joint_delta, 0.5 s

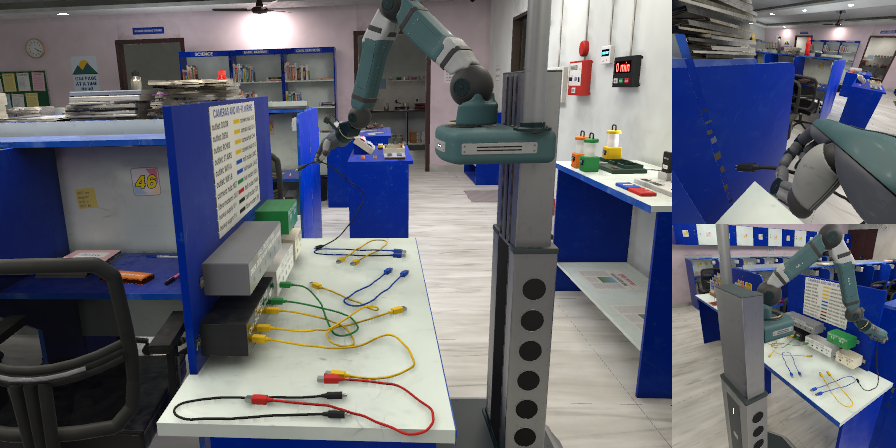R joints 38 40 122 -31 50, 527 -321 288, 57 14 -81, 24 -97 0, 0, tips 18 39 106, 19 53 108, 7 44 67. Torso joints 851. Base. Camera 329 1563 546, 7 -97 -24, -100 -6 -3

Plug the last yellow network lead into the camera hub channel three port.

R499500498502501500t500501499i500499499m500500500
